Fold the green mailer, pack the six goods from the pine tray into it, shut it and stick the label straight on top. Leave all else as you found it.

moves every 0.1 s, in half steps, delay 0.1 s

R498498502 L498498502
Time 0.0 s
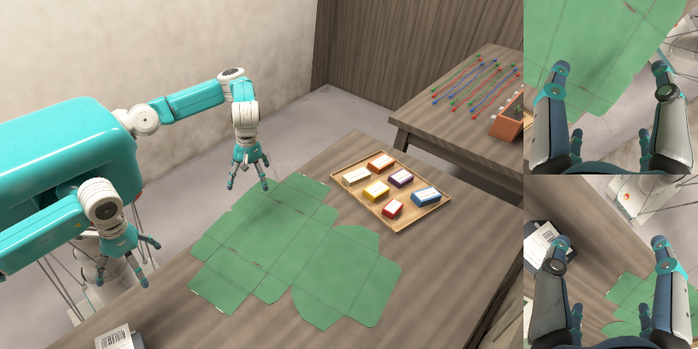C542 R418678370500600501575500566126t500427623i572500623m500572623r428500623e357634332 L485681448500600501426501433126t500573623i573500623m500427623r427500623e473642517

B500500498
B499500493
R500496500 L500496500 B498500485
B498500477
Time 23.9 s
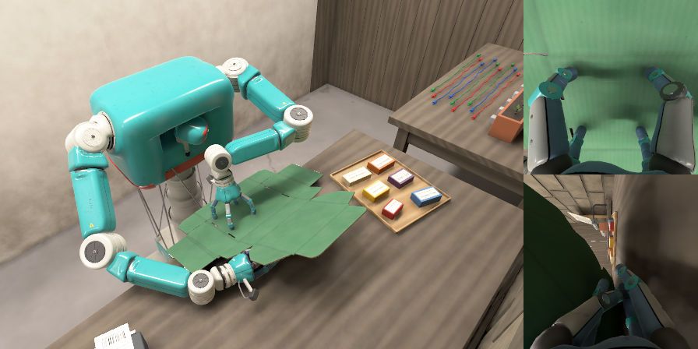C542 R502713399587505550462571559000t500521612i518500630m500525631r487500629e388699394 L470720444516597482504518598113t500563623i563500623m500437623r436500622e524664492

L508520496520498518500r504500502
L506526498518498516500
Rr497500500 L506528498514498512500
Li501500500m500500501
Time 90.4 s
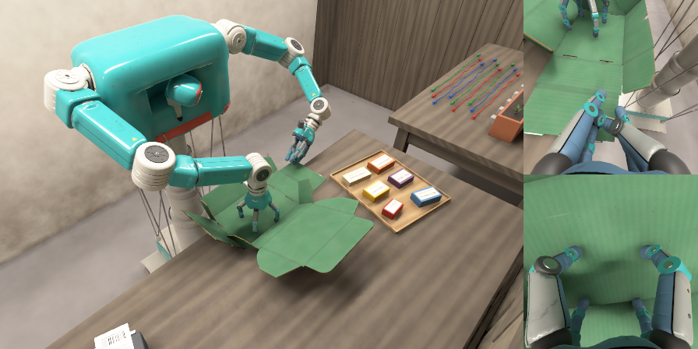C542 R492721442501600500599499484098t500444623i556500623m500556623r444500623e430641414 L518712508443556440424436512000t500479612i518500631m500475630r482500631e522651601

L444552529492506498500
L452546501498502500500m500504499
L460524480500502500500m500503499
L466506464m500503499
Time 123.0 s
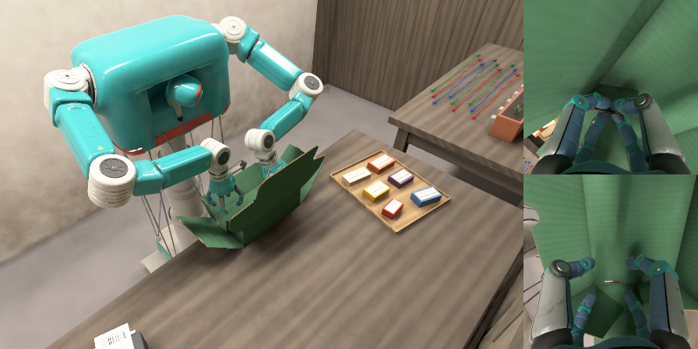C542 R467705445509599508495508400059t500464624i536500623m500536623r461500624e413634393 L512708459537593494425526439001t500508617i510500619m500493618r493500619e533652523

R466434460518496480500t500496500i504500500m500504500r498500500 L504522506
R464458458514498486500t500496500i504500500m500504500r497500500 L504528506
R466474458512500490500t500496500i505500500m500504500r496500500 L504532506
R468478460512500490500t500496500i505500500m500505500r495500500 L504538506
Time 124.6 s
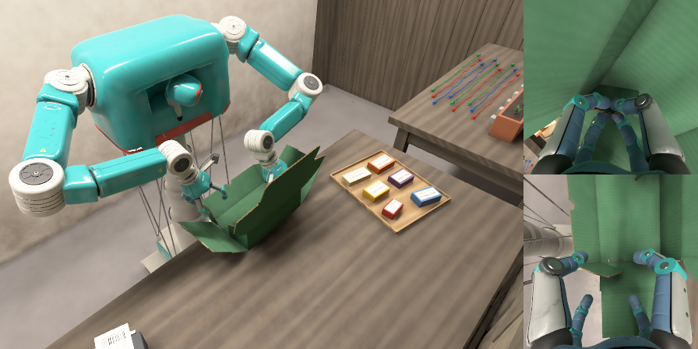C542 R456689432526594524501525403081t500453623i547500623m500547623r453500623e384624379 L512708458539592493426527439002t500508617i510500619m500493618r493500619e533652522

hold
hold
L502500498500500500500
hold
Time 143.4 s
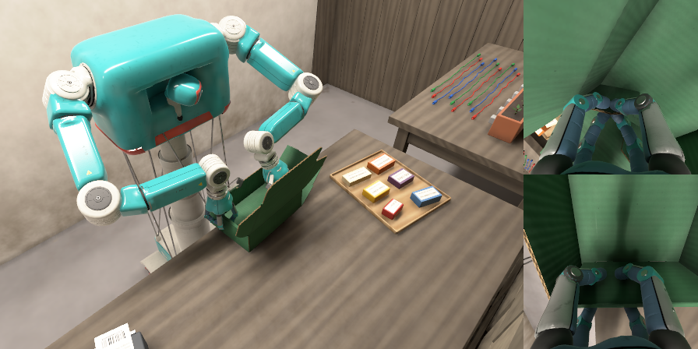C542 R464713430501600501503501400016t500484621i517500621m500514620r486500619e399655396 L513708457541591492426528438001t500508617i510500619m500493618r493500618e533651522

Rt500511494i485499493m499488494r514499492
Ri484498492m498487493r515499491
R502498498t500512493i483498491m498486492r517499490
Ri482498490m498485492r518499489
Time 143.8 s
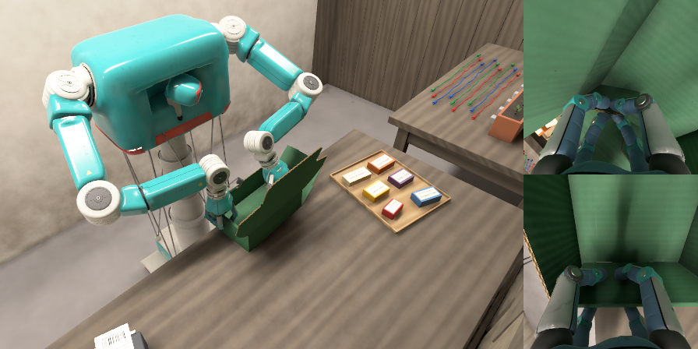C542 R464713430501600501503501400015t500484620i516500621m500513620r486500619e399655396 L513708457541591492426528438001t500508617i510500619m500493618r493500618e533651522

Rt500513492i481498489m498484491r519499488
Ri480498488m498484490r520499487
R504498498t500514492i480498488m498483490r520499486
Ri480498487m497483489r521499485
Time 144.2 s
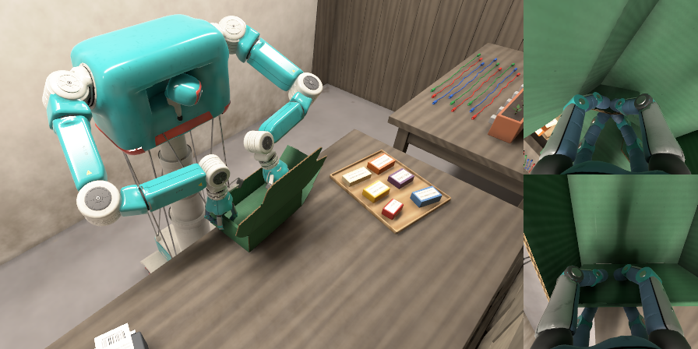C542 R464713430501600501503500400013t500486620i515500620m500512619r488500619e399654396 L513708457541591492426528438001t500508617i510500619m500493618r493500618e533651522

Rt499514491i479498487m497482488r522499484
Ri479498487m497481488r523499483
Rt499515491i478498486m497480487r524499482
Rt499515490i477498485m497479486r525499480
Rt499516490i477498484m497478485r526499479
Rt499516489i476498483m497478484r527499478
Rt499517488i475498482m497477483r527499476
Rt499518488i474498481m497476482r528499475
Rt499518487i473498480m497475481r529499473 L494532510504504506500
Rt499519487i472498479m497474480r530499472 L496530516504516506500
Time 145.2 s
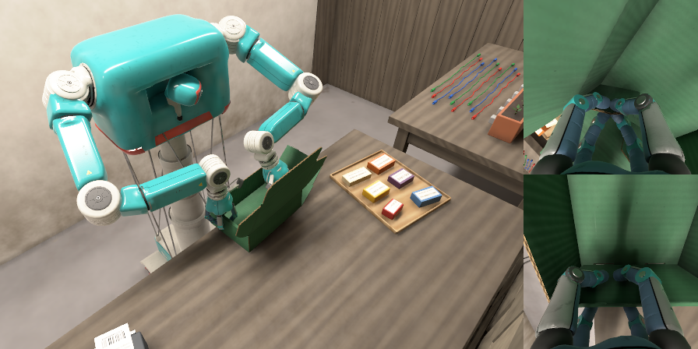C542 R464713430501600500503500400011t500487619i514500620m500512619r488500618e400654396 L513708457541591492426528438001t500508617i510500619m500493618r493500618e533651522

Rt500520485i469500473m500472475r528500477 L498526522504528508500
Ri468500472m500471474r528500476 L500524524504534508500
Rt500521484i468500471m500470473r529500475 L502520522506536506500
Ri467500470m500469472r530500474 L502518522506532506500
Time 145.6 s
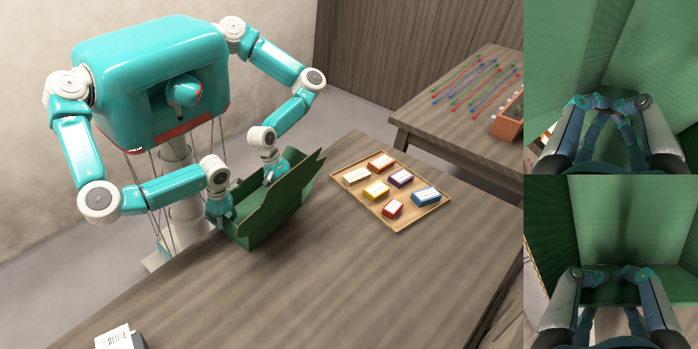C542 R464713430501600500503500400011t500487619i514500620m500512619r488500618e400654396 L514708459538592486416527452001t500508617i510500619m500493618r493500618e536649526

Rt500522483i466500469m500469471r531500473 L500516518504528506500
Ri466500468m500468470r531500472 L498516514504516506500
Rt500523482i465500467m500468469r532500471
hold
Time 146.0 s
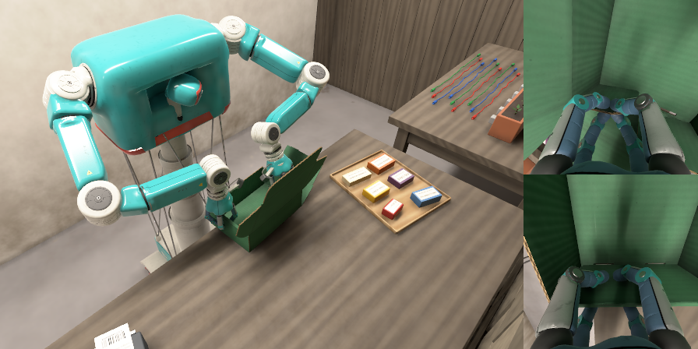C542 R464713430501600500503500400010t500488619i514500620m500512619r488500618e400654396 L515708461534592481409527469001t500508617i510500619m500493618r493500619e539646530

L494516508502502504500t500481485i467500469m500530472r530500471
Lt500484489i470500475m500527478r526500477
Lt500486490i472500478m500525480r524500479
Lt500490494i479500485m500518487r518500486
Lt500502501i496500497m500501499r501500498
Lt500511505i509500503m500488505r488500504
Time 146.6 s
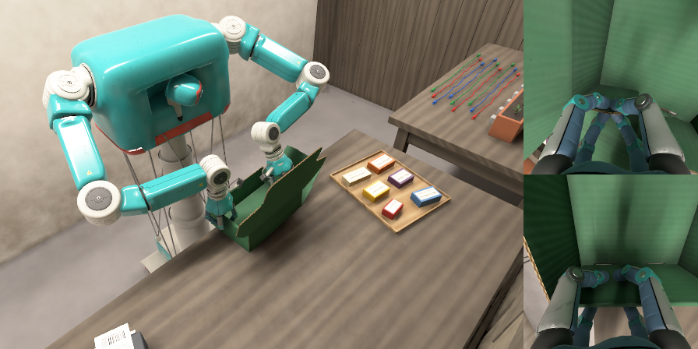C542 R464713430501600500504500400010t500488619i514500620m500512619r488500618e400654396 L515708461534592480409527470002t500508618i510500619m500493618r493500619e539646531

Lt500513506i511500504m500486506r486500505
Lt500512505i512500505m500485505r485500505
Lt500507501i509500502m500491502r485500503
R498498502500502500500 Lt500503500i504500500m500496500r488500502
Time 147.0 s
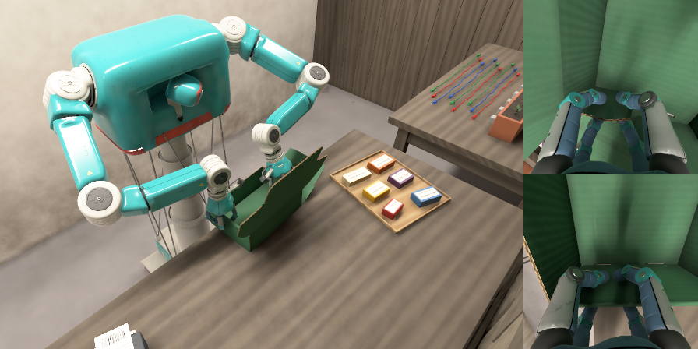C542 R465713430501600500504500400010t500488619i514500620m500512619r488500618e400654396 L514710462532593482408526470026t500520624i519500623m500481623r483500623e539647531

R498498500 Lr490500501
hold
Lt500502500i503500500m500498500r494500500
hold
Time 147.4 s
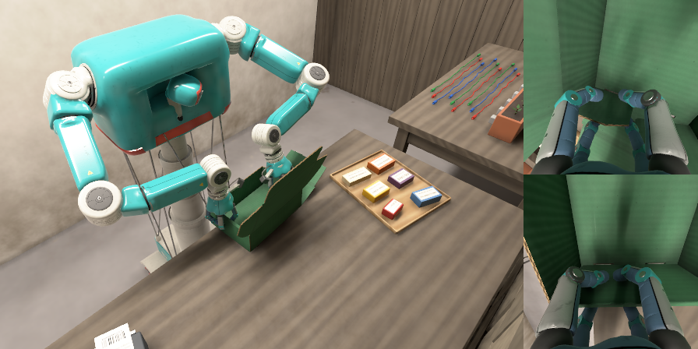C542 R465713430501600500504500400010t500488619i514500620m500512619r488500618e400654396 L514710462532593482408526470033t500523624i523500623m500477623r473500624e539647531

Li502500500m500498500r497500499
Lr499500499
Lt500503500i503500500m500497500r498500499
Lm500497500
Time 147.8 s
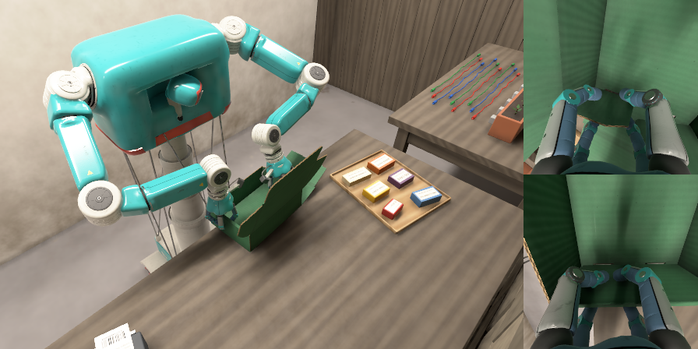C542 R465713430501600500504500400010t500488619i514500620m500511619r488500618e400654396 L514710462532593481408526470036t500525624i525500623m500475623r470500623e539647531

Lr499500500
hold
R500498500498502498500 L498492502t500502500i502500500m500498500r499500500
R500498500490502490500 L488462508m500498500
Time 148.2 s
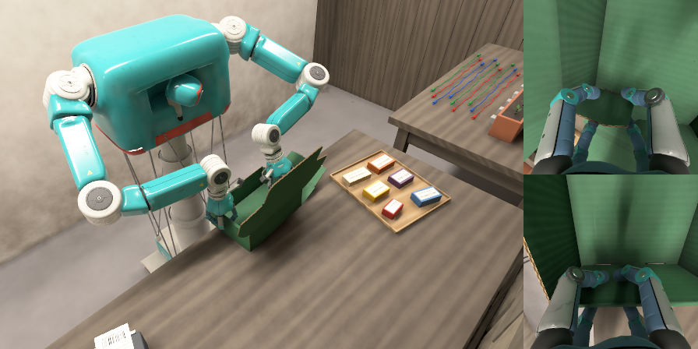C542 R465713430501600500504500400010t500488619i514500620m500511619r488500618e400654396 L514710462532593482408526470042t500528624i528500623m500472623r469500623e539647531

R498498500482502480500 L476430514t500503500i503500500m500497500r497500500
R498498500478502474500e484502494 L468416514500500502500r498500500
R498500500478500476500 L466420506498502506500t500499500i499500500m500501500r502500500
R500502500486500484500 L464440476494508516500i499500500m500501500
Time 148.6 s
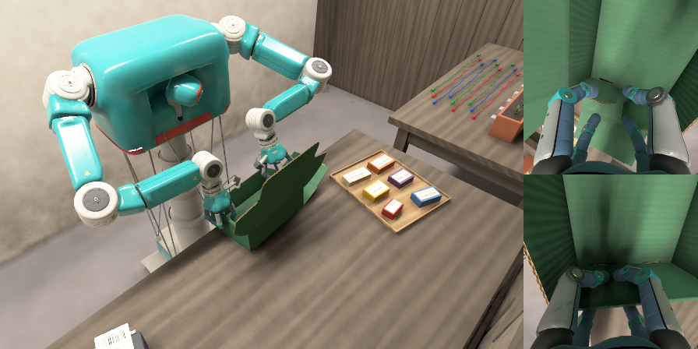C542 R465712429513599489503488401010t500488618i514500620m500512619r488500618e398654395 L510698465531593481408525470047t500531624i530500623m500470623r467500623e541642530

L463458446490512528500t500496500i496500500m500504500r504500500
L463472432488514536500r505500500e492508486
L465480430486516536500t500493497i491500497m500509497r509500497
L467484430486516536500t500496500i497500500m500503500r503500500
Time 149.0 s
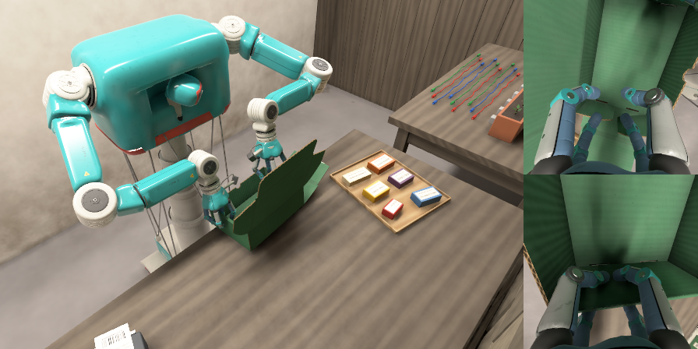C542 R465712429518597483502483402010t500488618i513500620m500512619r488500618e397655395 L501688455512596474403506477041t500527624i528500623m500473623r471500623e541640527

L465484428486516536500t500496499i495500499m500506499r505500499
R500504500 L465486426486516536500t500486494i481500491m500519491r519500492
L465490428486514532500t500496501i497500501m500503501r503500501
L463504434490510524500t500499502i500500502m500500502r500500502
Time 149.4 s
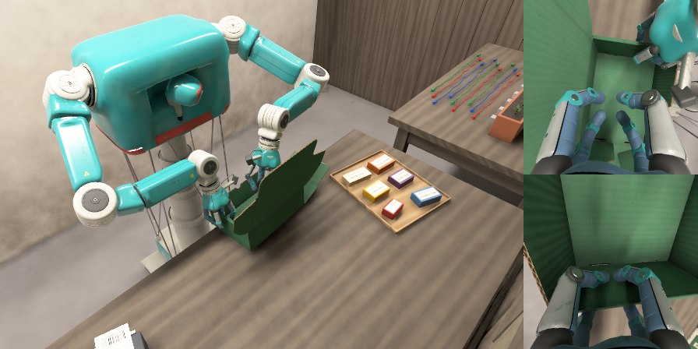C542 R465712429518597483502483402010t500488618i513500620m500512619r488500618e397655395 L492685437479591464404475492017t500516620i515500619m500486619r484500619e537643522

L457518437492508518500t500502504i504500505m500496505r496500505
L455530443t500499500i500500501m500501500r500500501
L457538449t500490495i486500494m500514493r514500494
L457540451t500497500i497500500m500502500r503500500
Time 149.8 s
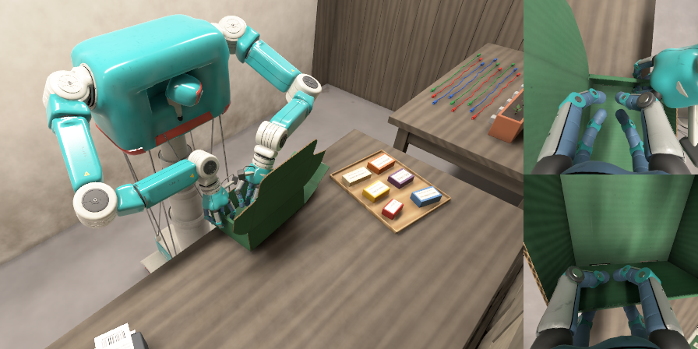C542 R465712429518597483502483402010t500488618i513500620m500512619r488500618e397655395 L482690424468586461407464498020t500517623i517500623m500484622r482500623e530647513

L461536454t500494498i492500496m500508497r509500496
L476522472t500488493i483500489m500517490r518500489
Lt500499500i498500500m500502500r502500500
L500498502t500495498i492500497m500508496r508500497
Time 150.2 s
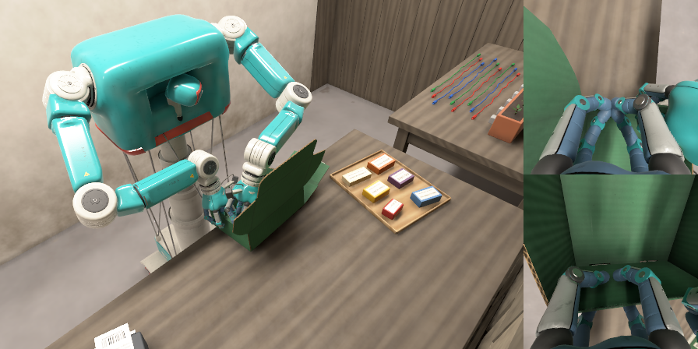C542 R465712429518597483502483401010t500488618i513500620m500512619r488500618e397655395 L475697416468586461407464498001t500508619i506500618m500494618r493500618e522650504

Lt500507504i508500505m500492504r492500505
hold
L500498500
Rt500518487i470500474m500472475r527500479 L500502500
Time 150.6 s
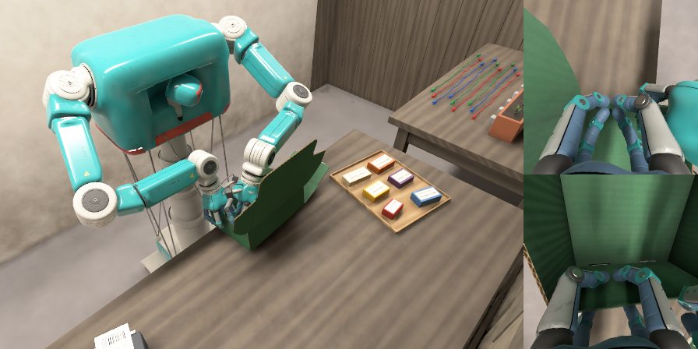C542 R465712429518597483502483402010t500488618i513500620m500512619r488500618e397655395 L475697416468586461407464498013t500513623i512500622m500488622r487500622e522650504

Rt500513492i476500482m500478483r521500486 L502508500
Rt500508496i482500488m500484489r515500492 L502514500m500499501
Rt500506498i486500491m500488492r511500495 L502516500
Rt500504498i489500493m500490494r509500496 L500512500
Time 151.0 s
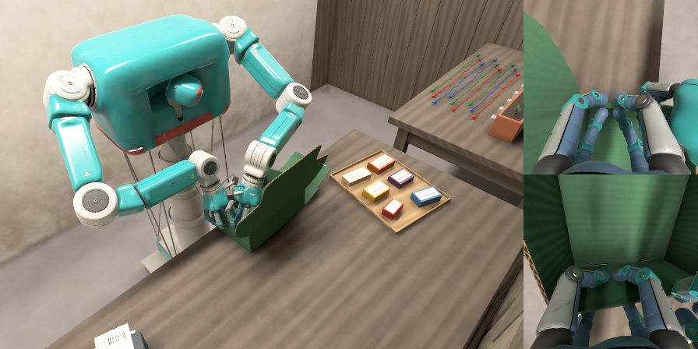C542 R465712429518597483501483402011t500488619i513500620m500512620r488500618e397655395 L476699416468586461407464497016t500515623i514500623m500486623r488500622e521651504

Rt500503499i491500495m500492495r507500497 Lr497500501
Rt500502499i493500496m500493496r505500498 Lr496500502
Ri494500496m500495496r504500498
Rt500501500i495500497m500495497 Lr495500502
Rm500496497r503500499 L498498498r495500503
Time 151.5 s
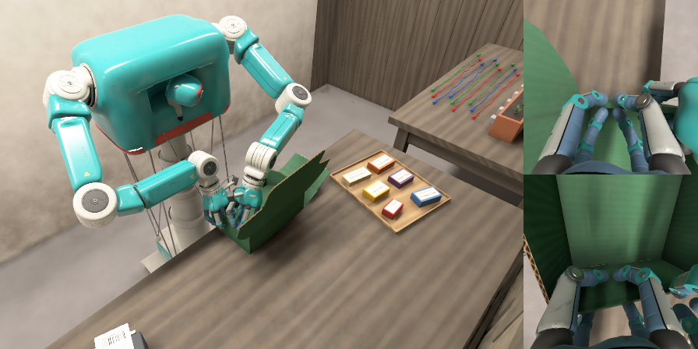C542 R465713429519597483501482402012t500487619i514500620m500513620r488500618e396655395 L476700416468586461407464498016t500515623i514500623m500485623r488500622e521651505

Ri496500498m500496498 L498492494r494500503
Rr502500500 L498490490500502502500
Rm500496498 L498494488r495500502
Ri497500498 L498502490498502500500
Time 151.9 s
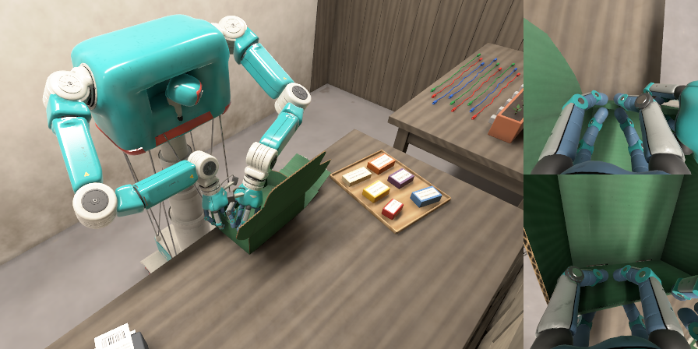C542 R465713429519597483501482402013t500486620i514500620m500513620r487500619e396655395 L476699415467586462407463498016t500515623i514500623m500485623r483500624e521651504

Rm500496498 L498512494r499500501
L500520498r501500500
L500524498
L502524498r498500502
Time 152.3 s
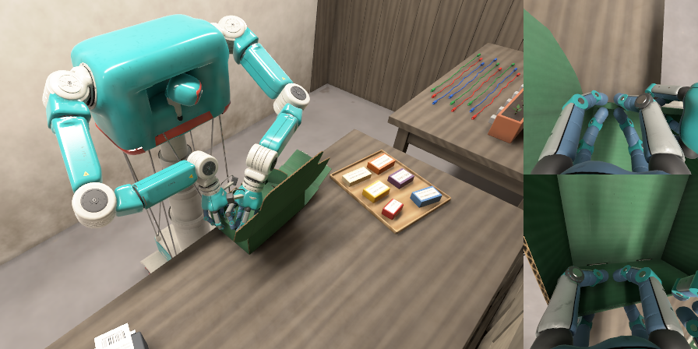C542 R465713429519597483501482402014t500487620i513500620m500514620r487500619e396655395 L476700414466586461407463499015t500515623i514500623m500487623r486500622e520651503

Ri499500499r503500498
Lm500497501r493500505
Lr491500506
Lr489500507
